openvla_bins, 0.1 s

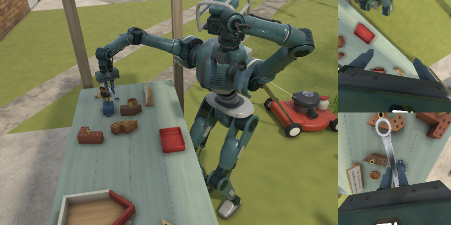R -308 -111 1467, 4 82 57, -85 32 -41, 17. L 204 -118 997, 4 82 58, 63 42 -65, 110. Base. Camera 919, -4 -82 -57

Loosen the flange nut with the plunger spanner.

130 127 129 128 122 124 1 128 128 128 128 128 128 255 128 128 128
